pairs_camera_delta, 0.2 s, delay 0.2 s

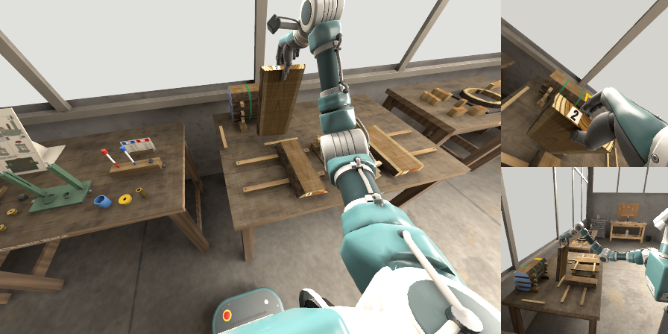R 113 -340 589, -3 49 87, -23 -85 47, 21, tips 21 16 125, 23 54 124, 6 52 121, -10 43 56, -22 42 51. Base. Head -15 50. Camera 648, 0 -64 -77

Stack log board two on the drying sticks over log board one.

position x=+0 y=-1 z=-3 rotation rx=+0.2 ry=+0.0 rz=+0.0 grip=-15 thumb thumb_x=-2 thumb_y=+43 thumb_z=-14 index index_x=-4 index_y=-19 index_z=-10 middle middle_x=-2 middle_y=-17 middle_z=-12 ring ring_x=+0 ring_y=+0 ring_z=+0 little little_x=+0 little_y=+0 little_z=+0 | base forward=+0 left=-84 turn_left=-0.4 | head pan=+0.1 tilt=+0.0
